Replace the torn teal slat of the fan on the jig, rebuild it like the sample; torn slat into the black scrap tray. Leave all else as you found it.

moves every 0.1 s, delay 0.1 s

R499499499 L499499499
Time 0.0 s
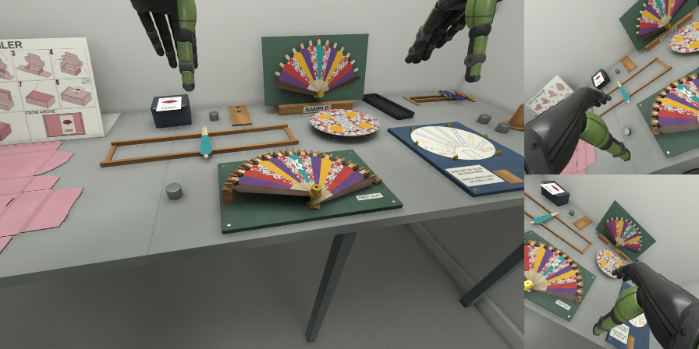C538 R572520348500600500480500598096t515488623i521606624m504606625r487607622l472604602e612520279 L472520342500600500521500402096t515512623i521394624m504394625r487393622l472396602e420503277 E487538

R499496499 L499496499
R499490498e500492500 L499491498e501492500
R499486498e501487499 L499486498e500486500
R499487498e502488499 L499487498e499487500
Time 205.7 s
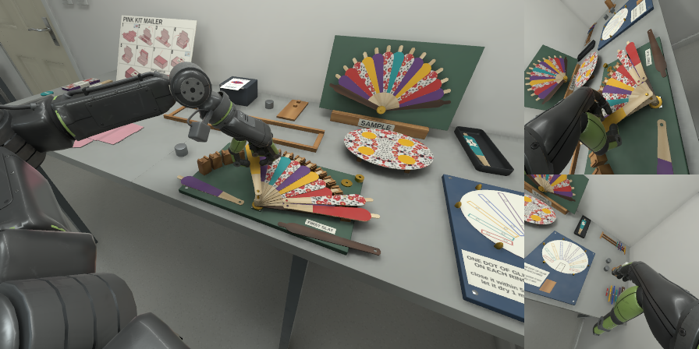C540 R638519253500600500560500580096t515488623i521606624m504606625r487607622l472604602e615520177 L496580355502599514400503493010t517472607i518437608m507456569r490459561l478460556e403543321 E535540

L500503501
L500502499
hold
hold
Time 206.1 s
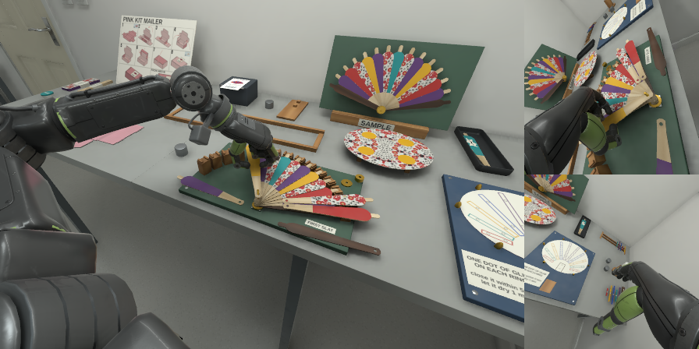C540 R638519253500600500560500580096t515488623i521606624m504606625r487607622l472604602e615520177 L496581356502599514400503493010t517472606i518437609m507456569r490459561l478460556e403543320 E535540

hold
L499503500497499499500
L499506501494498499500
L500506501494500499500
L502503500497503500500
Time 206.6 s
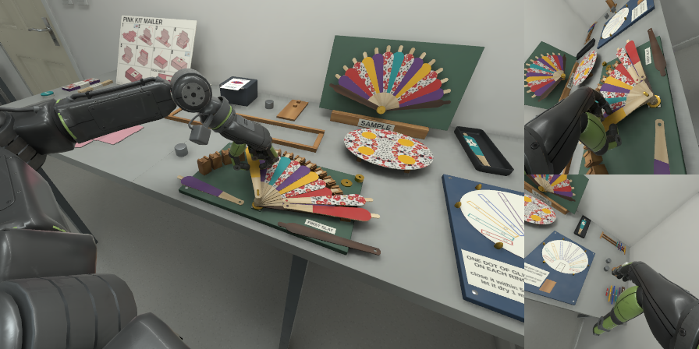C540 R638519253500600500560500580096t515488623i521606624m504606625r487607622l472604602e615520177 L496583356502600509400503491010t517472606i518437609m507456569r490459561l478460556e403543321 E535540

L500501500498500500500
L497501499498497500500
L499501500498499500500
L502500500498503499500i500503498
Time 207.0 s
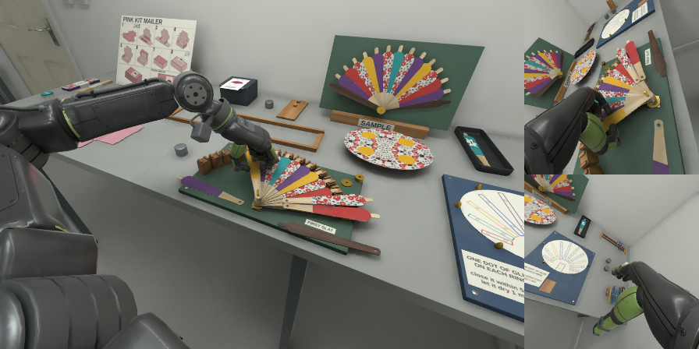C540 R638519253500600500560500580096t515488623i521606624m504606625r487607622l472604602e615520177 L496584356503600504401503490010t517472606i518437609m507456569r490459561l478460556e404543321 E535540

L501501500499501499500
L498502500500497500500
L498502499501498501500
L500501499503501501500i500502499
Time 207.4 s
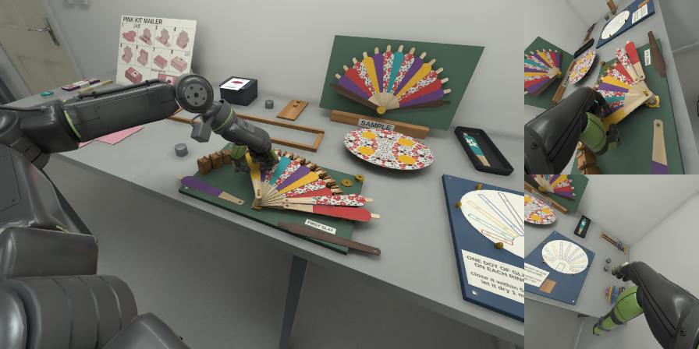C540 R638519253500600500560500580096t515488623i521606624m504606625r487607622l472604602e615520177 L496585356503600503401503491010t517472607i518437608m507456569r490459561l478460556e404544321 E535540

Lt501500500i500501500
Lt500501500i500499500
Lt500504500i500497500
Lt499506501i499494500
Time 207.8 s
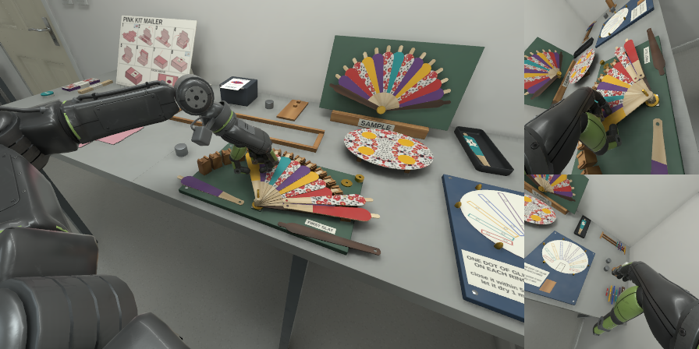C540 R638519253500600500560500580096t515488623i521606624m504606625r487607622l472604602e615520177 L496585356502600506400503492011t517472607i518437608m507456569r490459561l478460556e404544321 E535540

Lt500506500i499490499m500500502r500500502l500500501
Lt500503500i499490500m500500504r500501503l501501503
Li499494499
Li500499500m500500503r500500502
